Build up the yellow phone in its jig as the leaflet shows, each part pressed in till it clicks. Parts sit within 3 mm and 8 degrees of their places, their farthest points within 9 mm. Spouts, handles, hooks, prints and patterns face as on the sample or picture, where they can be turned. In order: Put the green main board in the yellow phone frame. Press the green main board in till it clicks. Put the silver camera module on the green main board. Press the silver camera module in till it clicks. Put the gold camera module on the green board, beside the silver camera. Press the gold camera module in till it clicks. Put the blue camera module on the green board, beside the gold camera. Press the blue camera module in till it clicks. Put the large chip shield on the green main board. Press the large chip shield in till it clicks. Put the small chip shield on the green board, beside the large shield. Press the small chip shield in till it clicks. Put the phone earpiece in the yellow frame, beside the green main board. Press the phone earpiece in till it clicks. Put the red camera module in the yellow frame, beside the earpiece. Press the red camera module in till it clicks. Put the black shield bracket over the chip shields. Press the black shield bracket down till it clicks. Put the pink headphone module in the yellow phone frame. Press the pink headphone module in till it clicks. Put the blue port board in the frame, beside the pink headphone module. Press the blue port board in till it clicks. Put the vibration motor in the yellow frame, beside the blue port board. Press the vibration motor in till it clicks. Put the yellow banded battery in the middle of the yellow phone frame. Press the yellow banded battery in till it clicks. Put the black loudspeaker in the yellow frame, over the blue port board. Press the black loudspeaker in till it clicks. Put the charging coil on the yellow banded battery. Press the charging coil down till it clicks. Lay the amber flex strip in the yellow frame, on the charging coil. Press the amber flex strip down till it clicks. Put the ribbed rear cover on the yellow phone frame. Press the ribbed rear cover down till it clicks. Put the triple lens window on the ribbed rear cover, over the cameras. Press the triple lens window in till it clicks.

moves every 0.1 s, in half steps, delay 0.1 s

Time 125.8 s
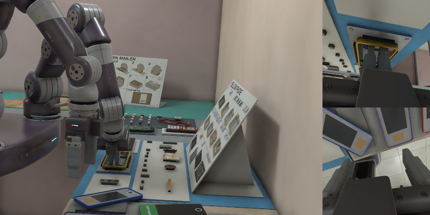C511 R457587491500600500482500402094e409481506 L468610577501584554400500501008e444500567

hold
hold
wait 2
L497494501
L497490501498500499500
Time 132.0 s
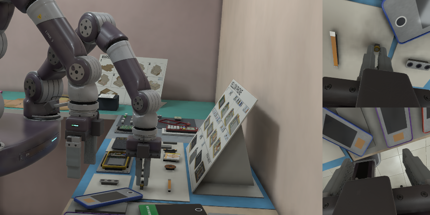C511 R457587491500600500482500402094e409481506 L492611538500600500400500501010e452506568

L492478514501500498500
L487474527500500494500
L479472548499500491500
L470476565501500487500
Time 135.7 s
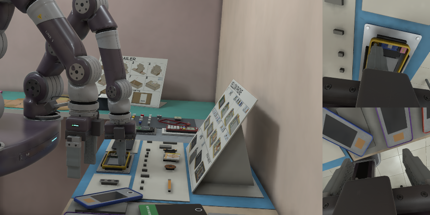C511 R457587491500600500482500402094e409481506 L473611578505600501400505501000e443489588

L498508499
L497510501
L497508501
L497508501
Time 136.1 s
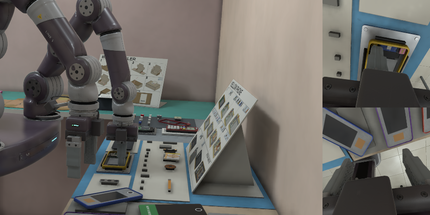C511 R457587491500600500482500402094e409481506 L473612578500600500400500501000e446491588

L500508500
L500510500
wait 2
L500504500
L500498500
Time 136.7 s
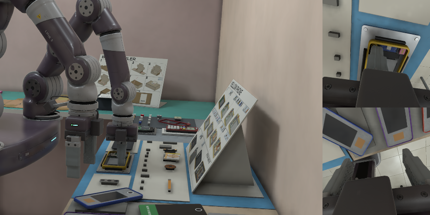C511 R457587491500600500482500402094e409481506 L473612578500600500400500501000e447491588

L500490500
L499480502500498500520
L502476505500488500500
L509480510501476498538
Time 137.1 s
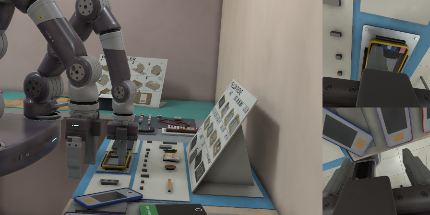C511 R457587491500600500482500402094e409481506 L473611578500600500400500500000e445490589

L519484516500466500500
L530484523500462500519
L536484527500462500500
L540484529500462500518
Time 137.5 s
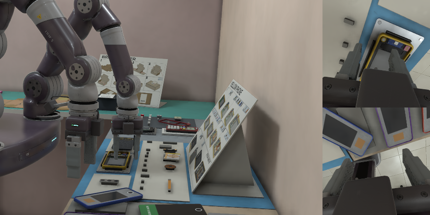C511 R457587491500600500482500402094e409481506 L477607581500600500402500478057e444489592

L539486531500460500500
L541488532503460499500
L541492532503462499500
L542494530500462500500
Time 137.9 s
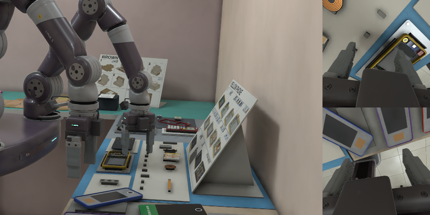C511 R457587491500600500482500402094e409481506 L486604588499600500413500451075e447490596

L542496530500462500500
L541496532501462498500
L539500531501462498500
L542502530501462498500
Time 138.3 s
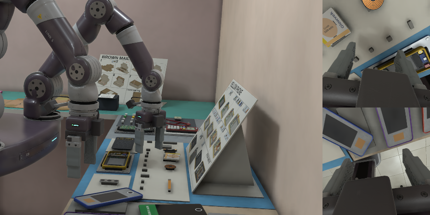C511 R457587491500600500482500402094e409481506 L495603594499600500430500429075e451493599

L542504530500462500500
L542506530500462500500
L539508531501460498500
L539510531501460498500
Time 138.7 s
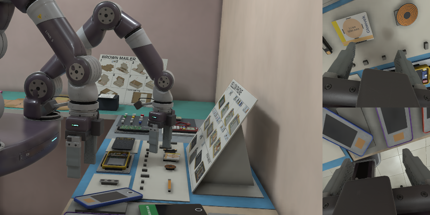C511 R457587491500600500482500402094e409481506 L504605600499600500453499412075e457497603

L535512527500462500500
L530512523500464500500
L522514515501468498500
L513512510501474498500
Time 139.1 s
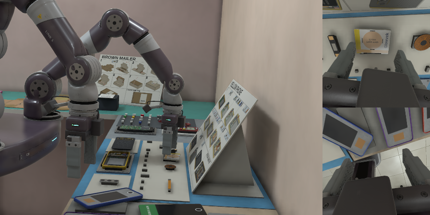C511 R457587491500600500482500402094e409481506 L512607606498600500479499402075e462502606

L505508504
L499502502501496498500
hold
hold
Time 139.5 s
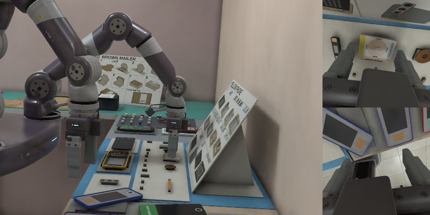C511 R457587491500600500482500402094e409481506 L514609608499600500491500400075e464504606

hold
hold
L498498499
L497496497
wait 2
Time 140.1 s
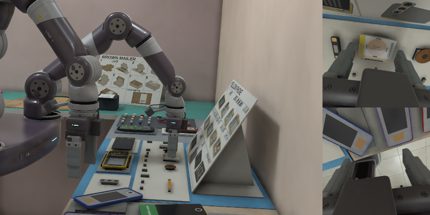C511 R457587491500600500482500402094e409481506 L514609607500600500491500400075e464504606

hold
L499506502
L499512502
L497514501
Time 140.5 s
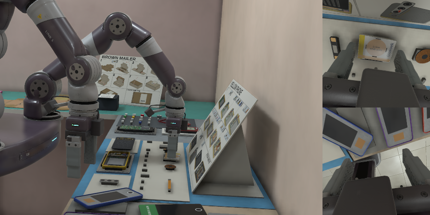C511 R457587491500600500482500402094e409481506 L514610607500600500491500400075e464504606

L497510501
L497506501
hold
L498498499
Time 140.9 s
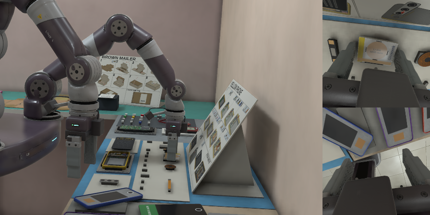C511 R457587491500600500482500402094e409481506 L514612608500600500491500400075e465505606

L498498499500500500490
hold
hold
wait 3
L498494499
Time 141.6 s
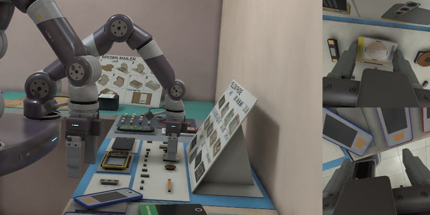C511 R457587491500600500482500402094e409481506 L514612607500600500491500400067e465505606

L498490499
L498484499
L496482500
L486476497
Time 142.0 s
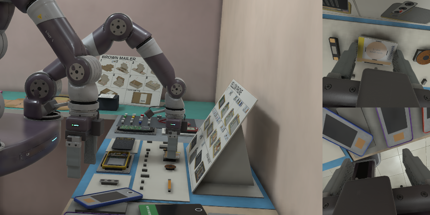C511 R457587491500600500482500402094e409481506 L514610607500600500491500400067e464505606

L475474492
L457474485502498501500
L438476477502496501500
L423478471502496501500
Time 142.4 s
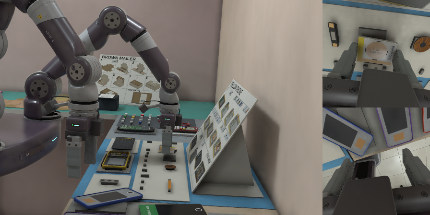C511 R457587491500600500482500402094e409481506 L507605605500600501492501400067e460499605

L415484470502496501500
L413490470502496501500
L411494469502496501500
L412500467502496501500
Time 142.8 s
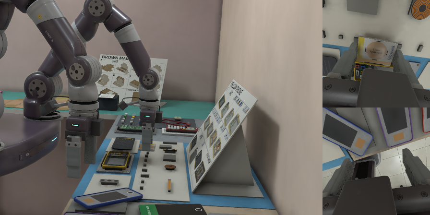C511 R457587491500600500482500402094e409481506 L490603599500600503495503400067e449491601

L412506467501496503500
L421512472499496502500
L434518478500496500500
L453520483
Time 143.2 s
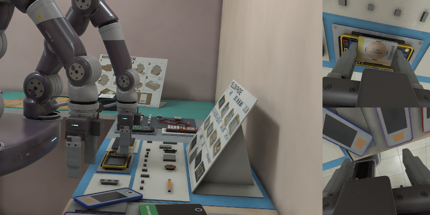C511 R457587491500600500482500402094e409481506 L473605592500600503498503400067e441486598

L468520489e500510489
Re496502500 L484514496499500502500e500510496
hold
hold
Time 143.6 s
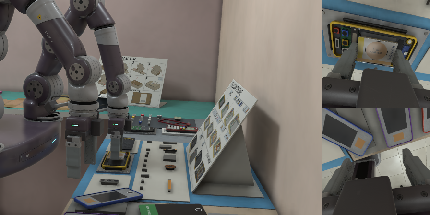C511 R457587491500600500482500402094e409482506 L468608590500600504499504400067e440487595

hold
L498506499
L496514499
L497518501499500502500
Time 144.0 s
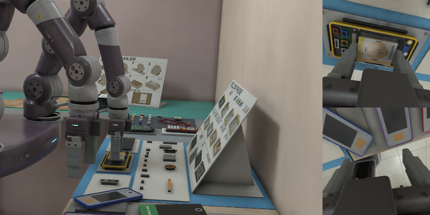C511 R457587491500600500482500402094e409482506 L468609590499600504499504400067e440488595

L497514501
L497506501500500500500
L498500499501500498504
hold
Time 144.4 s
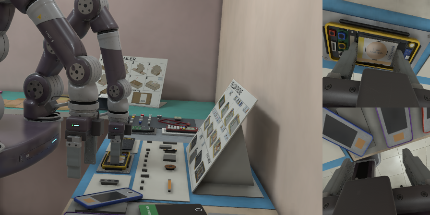C511 R457587491500600500482500402094e409482506 L468612590499600504499504400067e443490594

hold
L499500502
hold
hold
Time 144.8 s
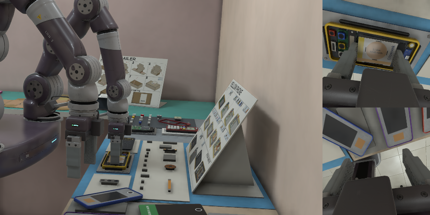C511 R457587491500600500482500402094e409482506 L468612590499600504499504400071e443490594

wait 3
L497494501
L497488501
hold
L498494499498500499473
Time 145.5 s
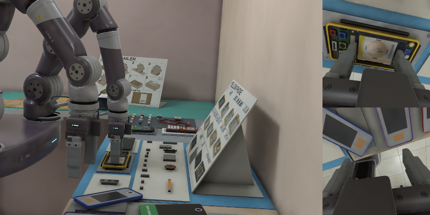C511 R457587491500600500482500402094e409482506 L468611590499600504499504400071e442489595

L498496499497500501500
L499498502496500500500
L499500502
L497502501496500499500
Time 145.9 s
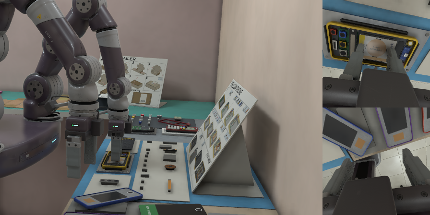C511 R457587491500600500482500402094e409482506 L468610590499600502499502400044e442489595

L498504499
L497506501
L499508502
L497508501
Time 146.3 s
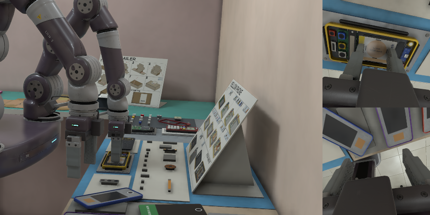C511 R457587491500600500482500402094e409482506 L468611590500600500499500400044e443489596

L498508499
L498510499
L498514499
L498516499
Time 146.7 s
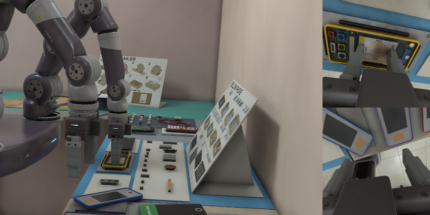C511 R457587491500600500482500402094e409482506 L468612590500600500499500400044e444490596

L498518499
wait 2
L498510499
L498504499
L498492499
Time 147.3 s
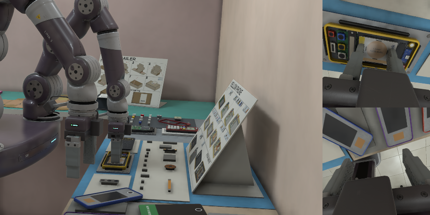C511 R457587491500600500482500402094e409482506 L468612590500600500499500400044e444490596

L499482502500500500486
L509474510
L522472520
L540474535
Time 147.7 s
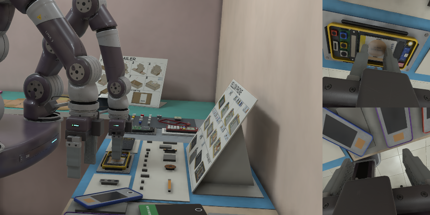C511 R457587491500600500482500402094e409482506 L468609591500600500499500400030e441488597

L558476549
L571482561
L579486566
L582492569
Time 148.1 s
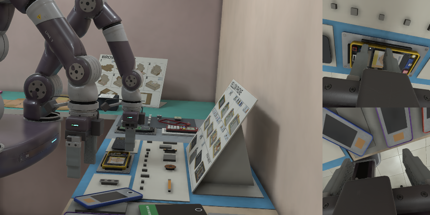C511 R457587491500600500482500402094e409482506 L480604600499600500499500400030e443488603

L582496569
L584502570
L582508569
L572514561
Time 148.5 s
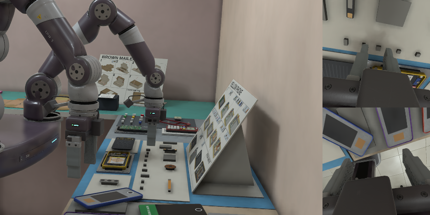C511 R457587491500600500482500402094e409482506 L497604615499600500499500400030e452494610

L562518551
L544520535
L527520524
L511514511
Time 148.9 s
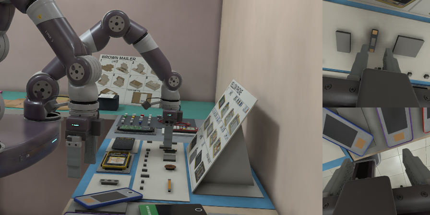C511 R457587491500600500482500402094e409482506 L510607626499600500499500400030e461503616

hold
hold
L498498499500500500500
hold
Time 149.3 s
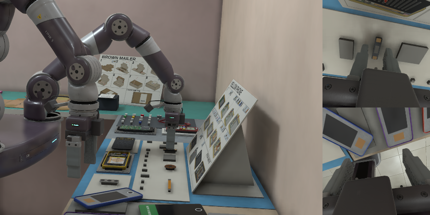C511 R457587491500600500482500402094e409482506 L512609627499600500499500400030e462505617

L500498500
L498498499500500500489
L498504499
L498512499
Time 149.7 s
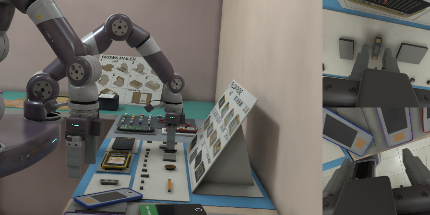C511 R457587491500600500482500402094e409482506 L512609627499600500499500400019e462505617

L500514500
L500510500
L498504499
hold
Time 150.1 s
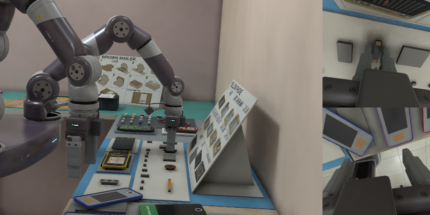C511 R457587491500600500482500402094e409482506 L512612627499600500499500400019e464506617

hold
L498498499500500500490
hold
hold
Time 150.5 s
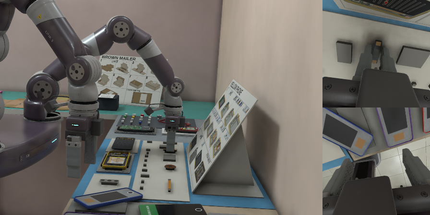C511 R457587491500600500482500402094e409482506 L512612627499600500499500400018e464507617

hold
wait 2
L498494499
L498488499
L498484499
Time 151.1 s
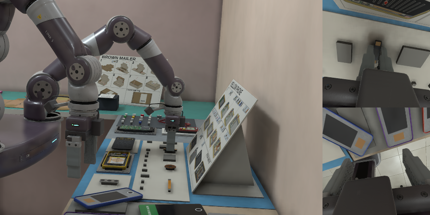C511 R457587491500600500482500402094e409482506 L512612627499600500499500400012e464506617

L496482499
L488480491
L478476478
L464476462
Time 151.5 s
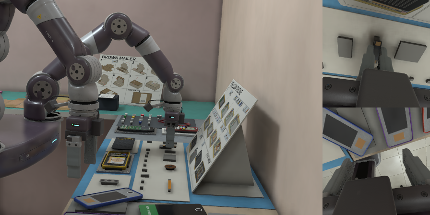C511 R457587491500600500482500402094e409482506 L511608626499600500499500400012e462504616

L450478448
L437480436500500500500
L429482429
L426488425
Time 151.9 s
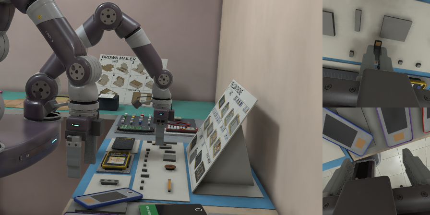C511 R457587491500600500482500402094e409482506 L500604614500600501499501400012e455497611

L426492425
L429496424
L427502423
L426506425
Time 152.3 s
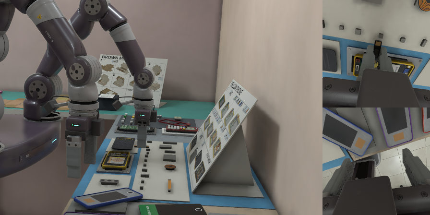C511 R457587491500600500482500402094e409482506 L486603598500600501499501400012e445490602

L428510428
L435512435
L445516444
L460518460
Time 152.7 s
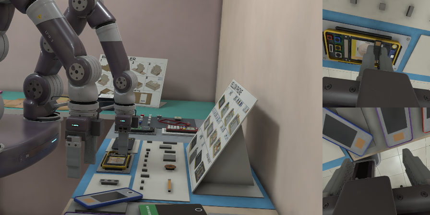C511 R457587491500600500482500402094e409482506 L472605584500600501499501400012e439488595

L475518475
L487512488
L495504496
hold
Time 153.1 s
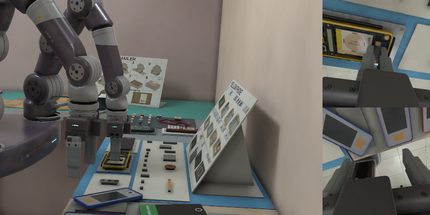C511 R457587491500600500482500402094e409482506 L468608579499600500499500400012e439489590

hold
L497508501
L497516501501500498500
L497516501
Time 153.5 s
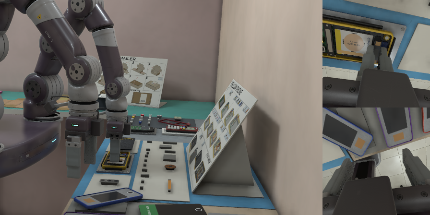C511 R457587491500600500482500402094e409482506 L467610579499600500499500400012e440489590

L497512501
hold
L497502501498502499504
hold
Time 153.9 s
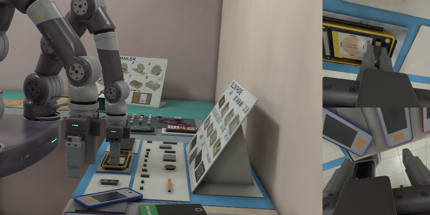C511 R457587491500600500482500402094e409482506 L467612579500600500499500400013e442491589

L499498502500500500500
L500498500
hold
hold
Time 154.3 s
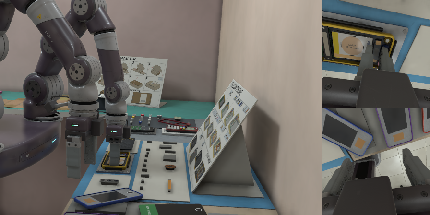C511 R457587491500600500482500402094e409482506 L468612579500600500499500400016e442491589

hold
L497496501
L497492501
L497492501
L497494501500500500491
hold
